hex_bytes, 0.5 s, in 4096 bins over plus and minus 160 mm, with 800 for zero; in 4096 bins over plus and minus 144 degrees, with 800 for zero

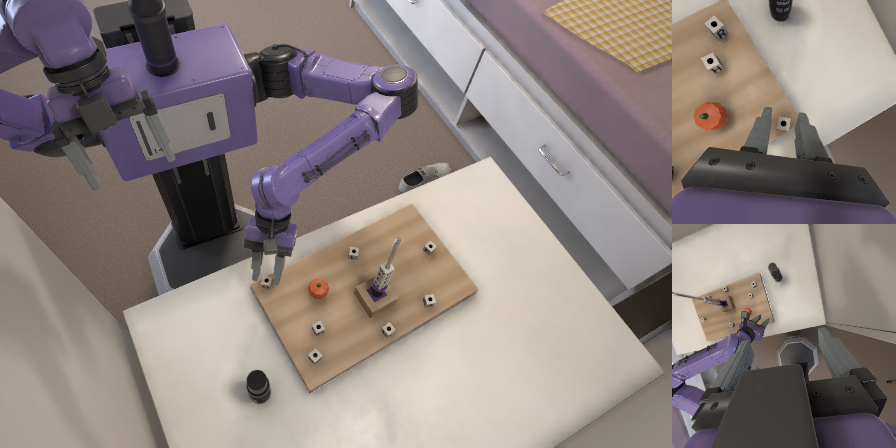R -236 569 406, 25 92 -30, -90 10 -42, 94. L -66 958 417, -8 88 -48, -98 0 17, 34. Base. Camera 1042, 7 87 49, 100 -8 0

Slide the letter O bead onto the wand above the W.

8008008008008008000007E48118447FF802802A29800800800
